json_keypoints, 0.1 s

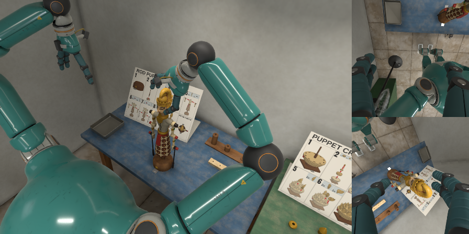R 395 6 496, -2 53 -85, 38 79 48, 80, tips 0 -48 147, 12 49 148, -12 49 148. L 301 320 510, 0 0 -100, 0 -100 0, 126, tips 0 75 145, 12 -74 147, -12 -74 147. Base. Camera -80 -380 991, 60 41 -69, 60 -80 4
{"right": {"points": [397.3, -57.6, 598.1, 375.9, -33.8, 472.0, 414.0, 45.3, 520.3], "thumb": [0.0, -48.3, 146.9], "index": [11.5, 49.0, 147.8], "middle": [-11.5, 49.0, 147.8]}, "left": {"points": [300.9, 320.4, 629.7, 301.0, 247.2, 509.7, 301.0, 393.3, 509.6], "thumb": [0.0, 75.1, 145.4], "index": [11.5, -74.1, 146.5], "middle": [-11.5, -74.1, 146.5]}, "base": [0.0, 0.0, 0.000]}

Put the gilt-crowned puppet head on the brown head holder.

{"right": {"points": [414.3, -71.5, 590.5, 383.3, -38.8, 464.5, 441.7, 43.2, 527.1], "thumb": [0.0, -58.6, 145.7], "index": [11.5, 57.3, 146.4], "middle": [-11.5, 57.3, 146.4]}, "left": {"points": [300.9, 320.2, 629.7, 301.0, 247.2, 509.7, 301.0, 393.3, 509.7]}, "base": [0.0, -0.2, 0.000]}
